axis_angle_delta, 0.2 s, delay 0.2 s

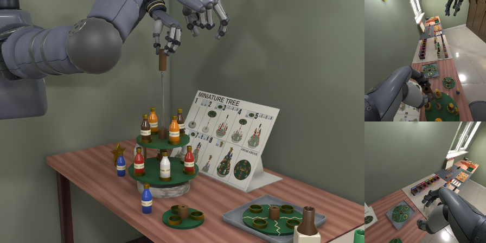R 476 -337 1334, 31 30 -90, 69 -72 0, 43, tips 14 18 124, 24 75 125, 6 76 125, -10 40 66, -22 39 60. L 508 70 1246, -26 -21 -94, -63 78 0, 15, tips 15 -29 125, 24 -59 126, 6 -60 125, -10 -42 56, -22 -41 51. Base. Camera 34 -1324 1409, 35 90 -26, 93 -36 0

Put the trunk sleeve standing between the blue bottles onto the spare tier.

right position: 0.0 0.0 0.0; gripper: 4.3; thumb: 0.0 0.0 0.0; index: 0.0 0.0 0.0; middle: 0.0 0.0 0.0; ring: 0.0 0.0 -0.1; little: 0.0 0.0 0.0
left position: 0.0 0.1 -1.0; gripper: 0.1; thumb: 0.1 -1.5 -0.4; index: -0.1 0.7 -0.2; middle: 0.0 0.8 -0.3; ring: 0.0 0.0 0.0; little: 0.1 0.0 0.0
